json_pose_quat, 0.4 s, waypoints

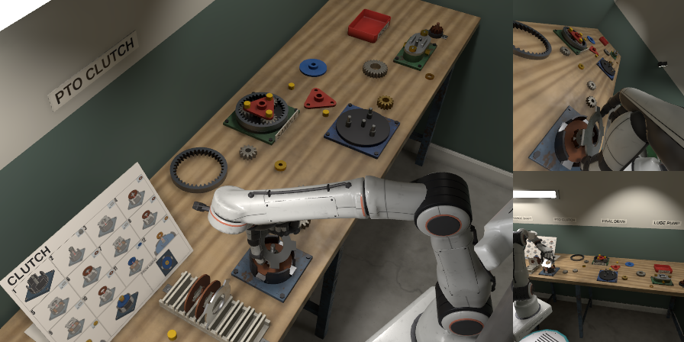R 471 228 117, -16 -7 -99, 33 -94 2, 67, tips 21 8 176, 21 127 178, 9 64 89, -14 60 80, -31 59 72. Base. Camera -159 778 1275, 53 -42 -73, -62 -78 0
{"arm": {"position": [0.471, 0.228, 0.117], "rotation": [0.022, 0.982, 0.166, -0.083], "gripper": 0.067, "thumb": [0.021, 0.008, 0.176], "index": [0.021, 0.127, 0.178], "middle": [0.009, 0.064, 0.089], "ring": [-0.014, 0.060, 0.080], "little": [-0.031, 0.059, 0.072]}, "base": [0.000, 0.000, 0.000]}

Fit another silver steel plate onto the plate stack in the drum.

{"arm": {"position": [0.469, 0.228, 0.087], "gripper": 0.051, "thumb": [0.022, 0.017, 0.176], "index": [0.022, 0.119, 0.179], "middle": [0.009, 0.063, 0.089], "ring": [-0.015, 0.060, 0.080], "little": [-0.030, 0.059, 0.073]}}
